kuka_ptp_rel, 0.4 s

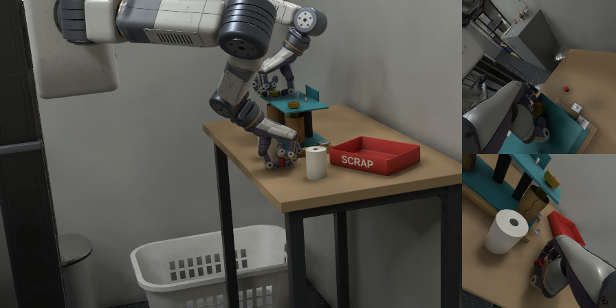R joints 87 37 -129 119 -161 68 -68, 484 -149 -4, 8 -6 -100, 100 2 8, 4, tips 18 33 106, 18 59 108, 6 45 62, -10 43 56, -22 42 51. L joints 91 9 -111 57 118 -107 -155, 544 101 112, 0 0 -100, 93 -37 0, 20, tips 17 -22 106, 17 -71 108, 6 -43 74, -10 -40 66, -21 -39 59. Torso joints 698. Base. Camera -4 -1795 540, 21 94 -28, 97 -24 -8

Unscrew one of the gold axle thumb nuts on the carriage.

R: PTP_REL {A1 0.15, A2 0.36, A3 -0.22, A4 0.25, A5 -0.69, A6 -0.40, A7 -0.30}
R: GRIP(11.9)
R: SET_thumb({thumb_x 0.0, thumb_y -9.3, thumb_z 2.1})
R: SET_index({index_x -1.2, index_y 11.3, index_z 3.4})
L: PTP_REL {A1 -0.24, A2 0.40, A3 0.44, A4 -0.30, A5 0.70, A6 0.24, A7 1.91}
L: GRIP(14.9)
L: SET_thumb({thumb_x 0.1, thumb_y 3.9, thumb_z 0.1})
L: SET_index({index_x 0.3, index_y 5.0, index_z 0.0})
